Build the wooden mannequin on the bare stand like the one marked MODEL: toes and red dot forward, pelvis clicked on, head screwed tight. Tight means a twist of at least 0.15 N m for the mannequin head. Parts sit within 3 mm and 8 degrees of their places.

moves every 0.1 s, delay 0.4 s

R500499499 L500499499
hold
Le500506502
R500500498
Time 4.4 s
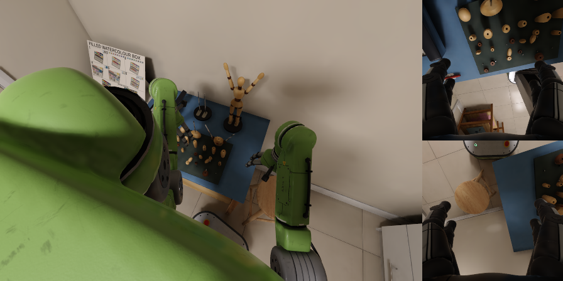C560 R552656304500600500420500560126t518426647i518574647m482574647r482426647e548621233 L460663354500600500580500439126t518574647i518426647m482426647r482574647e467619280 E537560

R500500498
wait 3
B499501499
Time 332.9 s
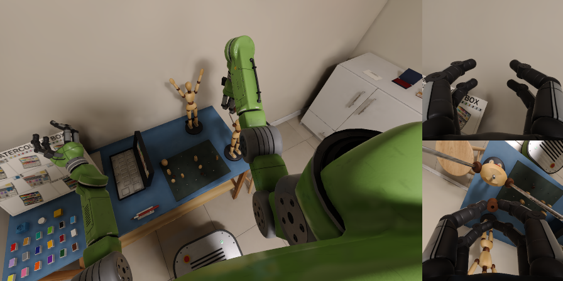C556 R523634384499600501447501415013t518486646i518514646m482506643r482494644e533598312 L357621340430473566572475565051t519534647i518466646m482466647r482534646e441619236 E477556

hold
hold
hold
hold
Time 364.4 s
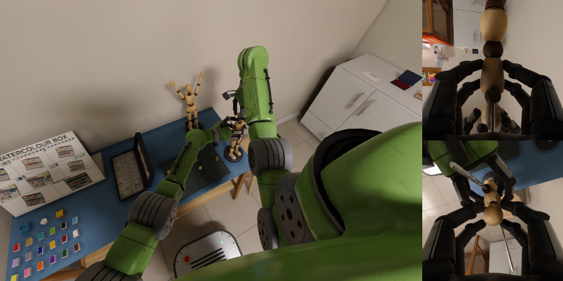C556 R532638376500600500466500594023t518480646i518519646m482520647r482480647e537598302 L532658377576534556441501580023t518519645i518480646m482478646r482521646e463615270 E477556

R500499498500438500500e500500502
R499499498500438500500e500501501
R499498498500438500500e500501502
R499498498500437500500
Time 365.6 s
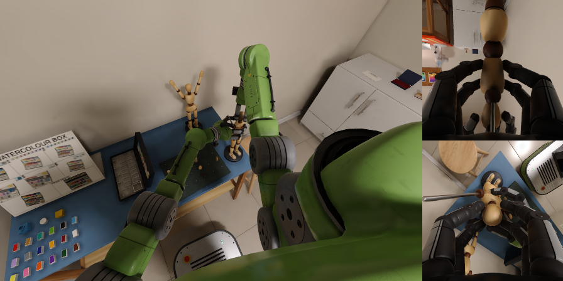C556 R532637376500600500486500401023t518480646i518519646m482520647r482480647e537595302 L532657377576535556441501580023t518519645i518480646m482478646r482521646e463615270 E477556

R500499498500438500500t500502501i500498500m500497500r500503500e500500501 Lt500473487m500542475r500458475
R499499498500438499500t500504501i500495500m500494500r500505500e500498501
R499499499500441500500t500504500r500505500
R499498498500462500500t500506500i500495500m500494500r500505500
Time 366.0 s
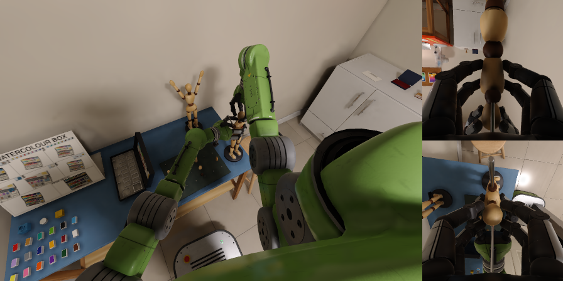C556 R532637376500600500568500427023t518480646i518519646m482520647r482480647e537595302 L532657377576535556441501580023t518519645i518480646m482478646r482521646e463615270 E477556

R500498498501485500500t500502499i500498499m500497499r500502499
R499499498t500505498i500494497m500493497r500507497
R499499498500504500500t500507497i500491496m500491496r500510496
R499499498500525500500t500505498i500494498m500494498r500506498
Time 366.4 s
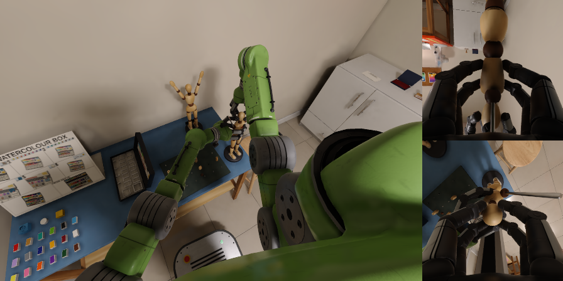C556 R532638377500600500600500502016t518484647i518516647m482515647r482484647e537595302 L532657377576535556441501580023t519519645i518480646m482478646r482521646e463615270 E477556

R500499499500548500500t500504499i500495499
R500499499500561500500t500504499r500505499
R500499498500563500500i500494499m500495499
R499499498500562500500t500505498i500493498m500494498r500507498e500507503
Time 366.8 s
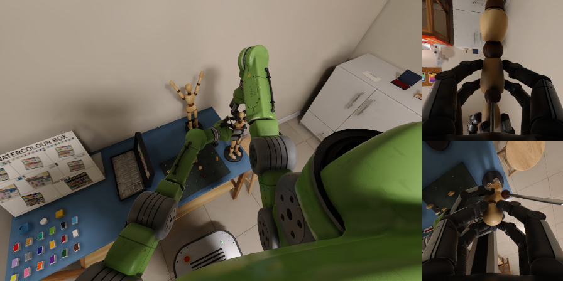C556 R532638376500600500600500502010t519487646i518513645m482510645r482488645e537594301 L532657377576535556441500580023t519519645i518480646m482478646r482521646e463615270 E477556

R499499498500562500500
R499499498500563500500t499506498i500493497e500501503
R500499498500563500500r500507497e500498501 Le499503500
R500499498500563500500e500498501
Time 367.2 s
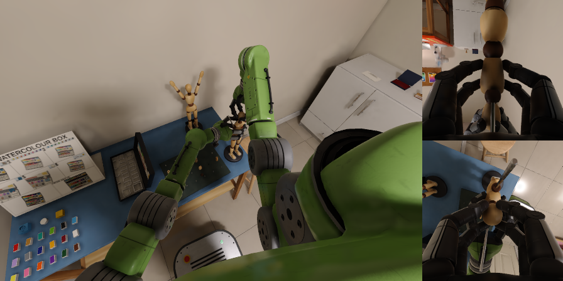C556 R532638376500600500568500427009t519487646i518513646m482510646r482488646e537599303 L532657377576535556441501580023t519519645i518480646m482478646r482521646e463615270 E477556

R500499498500563500500e500500502
R499499498500563500500e500500502
R499499498500563500500e500500502
R499499498500563500500e500500503
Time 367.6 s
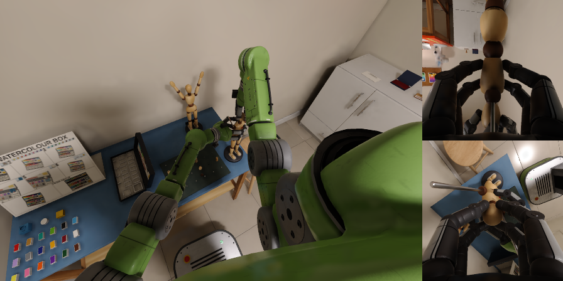C556 R532639376499600500487500401008t519488646i518512646m482510646r482488646e537600303 L532658377576534556441500580023t519519645i518480646m482478646r482521646e463615270 E477556

R500499498500562500500e500500503
R500499498500563500500e500499502
R499499498500563500500e500499502
R499499498500563500500e500500503
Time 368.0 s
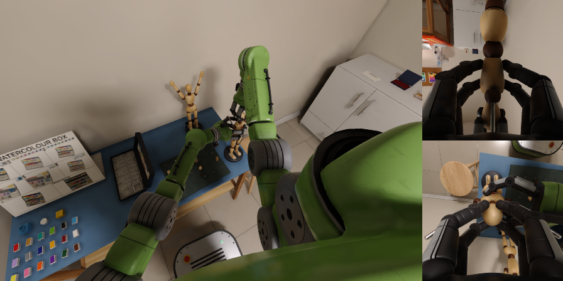C556 R532638376500600500414500449008t519488646i518513646m482510646r482488646e537600303 L532658377576535556441500580023t519519645i518480646m482478646r482521646e463616270 E477556

R499499498500563500500e500500502
R500499498500563500500e500499502
R499499498500562500500e500500502
R499499498500562500500e500500502
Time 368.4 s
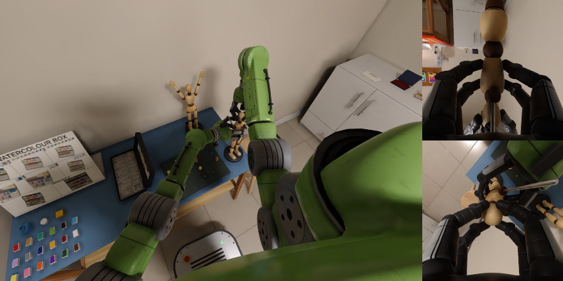C556 R532638376500600500406500534009t519488646i518513646m482510646r482489646e537600303 L532658377576535556441500580023t519519645i518480646m482478646r482521646e463616270 E477556

R499499498500563500500e500500502
R500499498500563500500
R500499498501563500500t500504498e500506503
R500499499501563500500t500502499i500496499m500498499r500503499
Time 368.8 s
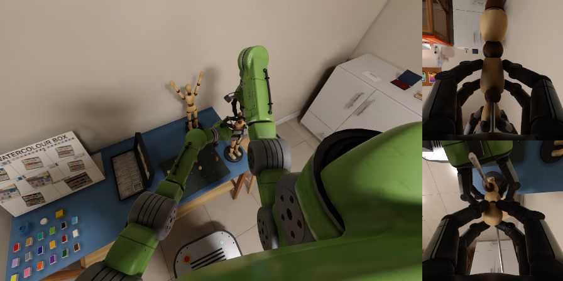C556 R532638376500600500468500595009t519488646i518513646m482510646r482489646e537600303 L532658377576534556441500580023t519519645i518480646m482478646r482521646e463616270 E477556

R499499498500559500500t500496500i500502500m500504500r500497500
R499499498500538500500t499493501i500506501m500509501r500493501
Rt499493501i500507501m500510501r500492501 Lt499474488r500458474
Rt499494500i500506501m500509501r500493501
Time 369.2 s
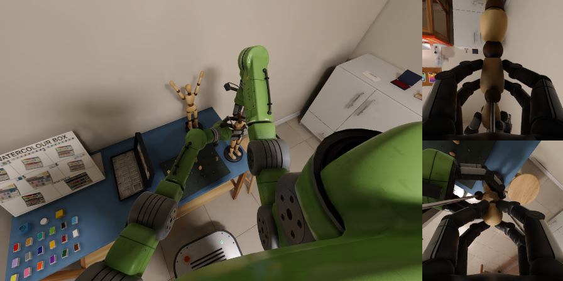C556 R532638376500600500554500584009t519488646i518513646m482510646r482489646e537601304 L532658377576535556441500580023t519519645i518480646m482478646r482521646e463616270 E477556

R499498498t500498500m500504500
R499498498500500500500i500501500m500501500r500499500
Rm500499500
R499499499500496500500
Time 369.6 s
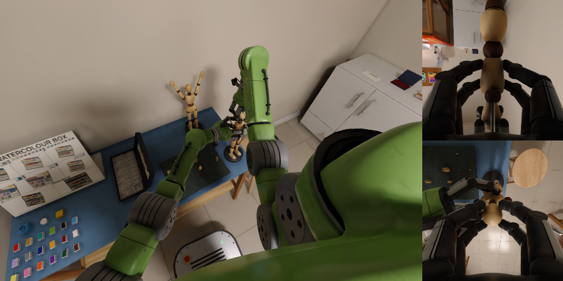C556 R532638376500600500585500553021t518481647i518518647m482518646r482482646e537603304 L532658377576535556441500580023t519519645i518480646m482478646r482521646e463616270 E477556

R499499499500475500500
R500499498501452500500
R500498498501440500500
R499499498500438500500e500486497 Le500502501
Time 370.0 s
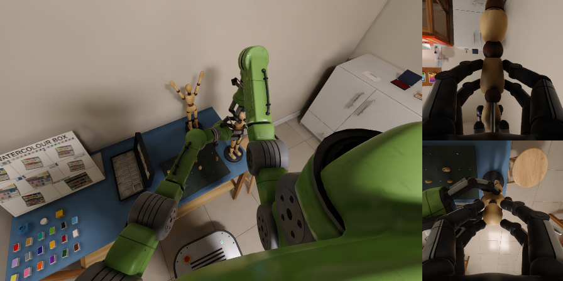C556 R532638376500600500585500553024t518480647i518520647m482520647r482480647e537603305 L532658377576535556441501580023t519519645i518480646m482478646r482521646e463616270 E477556

R499499498500438500500
R499499498500437500500
R500499498500438500500e500496501
R499499498500438500500
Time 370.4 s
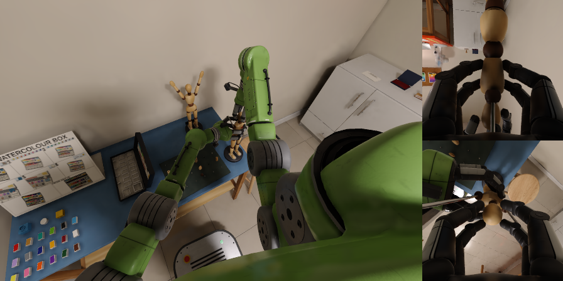C556 R532638377500600500534500594024t518480647i518520647m482520647r482480647e537601303 L532658377576535556441501580023t519519645i518480646m482478646r482521646e463616270 E477556

R499499498500438500500e500499502
R499499498500437500500e500500502
R499499498500437500500e500501502
R500498499501437500500e500500502
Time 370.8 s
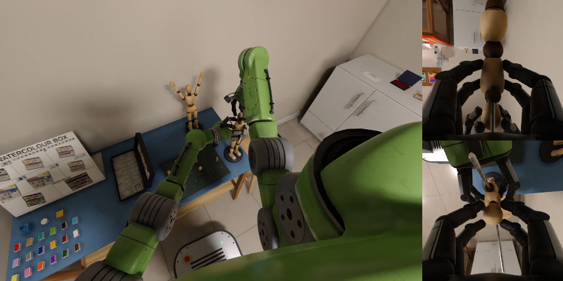C556 R532639376500600500449500586024t518480647i518520647m482520647r482480647e537597302 L532658377576535556441501580023t519519645i518480646m482478646r482521646e463617270 E477556

R500498499501437500500e500501502
R500499498500437499500e500502502 Le500498502
R499499498500438499500
R499499498500438500500e500498500
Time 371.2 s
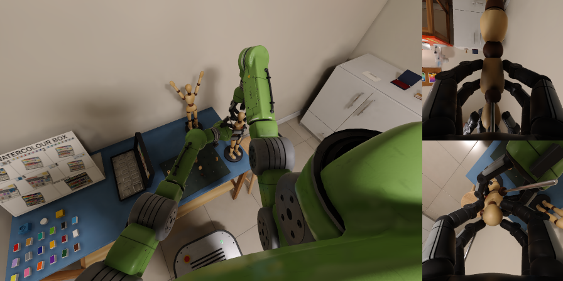C556 R532638376500600500401500514024t518480647i518520647m482520647r482480647e537596302 L532658377576535556441501580023t519519645i518480646m482478646r482521646e463617270 E477556

R499499498500437500500e500501501
R499499498500437500500e500502502
R499499499500437500500e500500501
R499499498500437500500e500500500
